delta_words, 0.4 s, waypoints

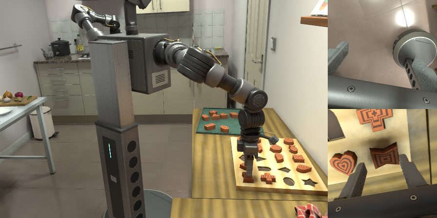R 296 586 920, 0 100 0, -17 0 -99, 57. L -352 336 2018, 0 100 0, 76 0 -65, 110. Base. Camera 1433, -2 34 94, 100 5 0

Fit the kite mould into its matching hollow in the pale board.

R right 45 up 20 away 136 ccw 6 L down 1 B500500500
